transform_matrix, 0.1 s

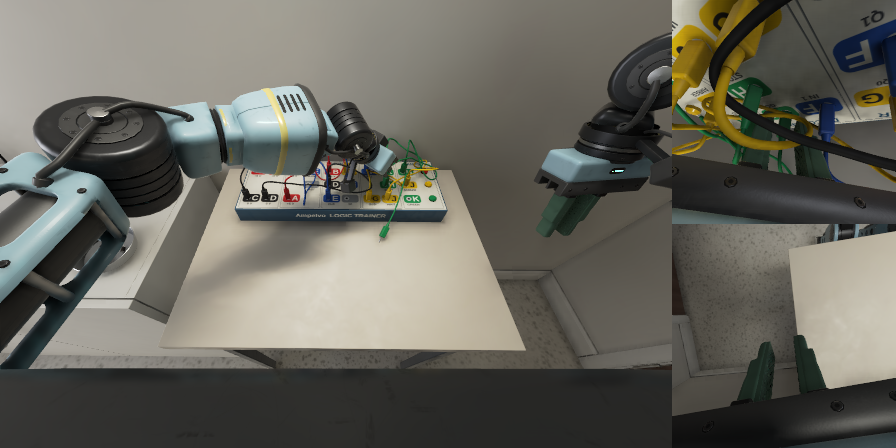R 416 -349 958, -29 -3 -96, -9 100 -1, 22. L 666 -116 867, 45 -46 -77, 71 70 0, 22. Base. Head 0 54. Camera 200 0 1263, 59 0 -81, 0 -100 0
right matrix: -0.953 -0.089 -0.291 0.416 -0.083 0.996 -0.034 -0.349 0.292 -0.008 -0.956 0.958; gripper: 0.022
left matrix: -0.539 0.714 0.447 0.666 0.545 0.700 -0.462 -0.116 -0.643 -0.005 -0.766 0.867; gripper: 0.022
base: 0.000 0.000 0.000
head: 0.001 0.942

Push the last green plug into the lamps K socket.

right matrix: -0.957 -0.017 -0.288 0.430 -0.014 1.000 -0.013 -0.320 0.288 -0.009 -0.958 0.952
left matrix: -0.576 0.698 0.426 0.655 0.560 0.716 -0.417 -0.105 -0.596 -0.001 -0.803 0.897
